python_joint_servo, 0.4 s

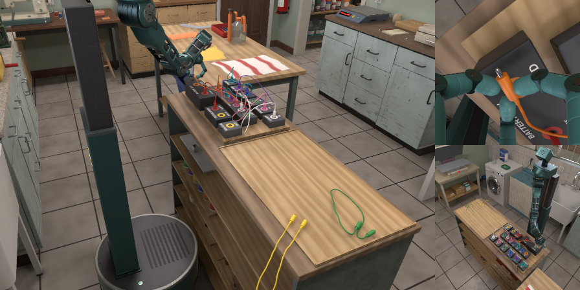R joints -39 33 76 39 -96 112, 417 366 989, 1 1 -100, 45 -89 0, 15, tips 0 -17 135, 14 8 136, -13 7 135. Torso joints 799. Base. Camera -177 -1295 1717, 34 77 -54, 92 -40 1
arm.servo_j([-0.687, 0.583, 1.320, 0.684, -1.681, 1.947])
arm.gripper.move(0.015)
arm.move_thumb(0.000, -0.017, 0.135)
arm.move_index(0.014, 0.008, 0.136)
arm.move_middle(-0.013, 0.007, 0.135)
torso.move(0.799)
base.move(0.000, 0.000, 0.000)

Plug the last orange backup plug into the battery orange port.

arm.servo_j([-0.691, 0.497, 1.428, 0.710, -1.760, 1.899])
arm.gripper.move(0.000)
arm.move_index(0.006, 0.005, 0.131)
arm.move_middle(-0.007, 0.006, 0.132)
